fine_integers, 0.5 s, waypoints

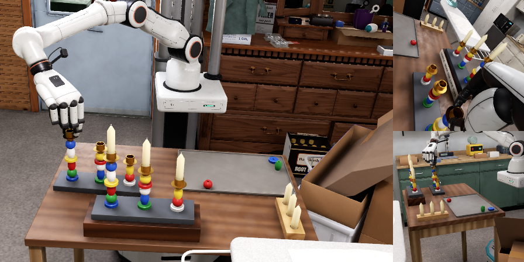R 625 -407 202, 0 6 -100, 71 70 4, 9, tips 19 45 177, 23 86 178, 9 64 99, -14 59 88, -31 58 80. Camera 1935 -220 874, -88 14 -45, 12 99 8
62505,-40713,20210,-12060,-28720,-865,865,1852,4510,17690,2326,8641,17798,948,6370,9929,-1432,5866,8831,-3064,5755,7990

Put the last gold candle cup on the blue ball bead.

62520,-40747,20171,-12072,-28718,-871,1346,852,4360,17640,3237,8974,17797,948,6361,9842,-1440,5876,8828,-3017,5751,8003
